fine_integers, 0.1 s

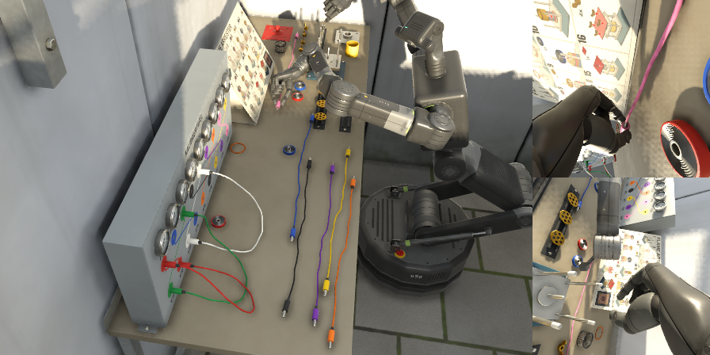R 492 -238 240, 51 -24 -82, 43 90 0, 8, tips 15 30 124, 15 63 125, 6 43 74, -10 40 66, -21 39 60. L 644 43 31, 4 76 -64, -100 0 -6, 2, tips 14 -34 124, 16 -58 126, 7 -44 66, -10 -41 58, -21 -40 53. Base. Camera 431 1582 1182, 12 -70 -71, -99 -17 0
49157,-23798,24026,5563,24840,-1739,838,1527,2992,12449,1539,6349,12501,598,4312,7377,-971,4012,6598,-2140,3898,5972,64417,4328,3091,-17071,16681,7342,241,1426,-3383,12400,1574,-5837,12557,672,-4412,6602,-962,-4081,5847,-2120,-4026,5301,0,0,0

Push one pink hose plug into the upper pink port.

49163,-23773,24016,5563,24844,-1742,800,1568,2996,12469,1525,6314,12496,584,4326,7402,-976,4008,6605,-2070,3951,5898,64335,5327,3574,-17066,16693,7354,0,1606,-4651,12014,1776,-4589,12140,672,-4412,6302,-1047,-4160,5713,-2120,-4126,5101,2,21,1
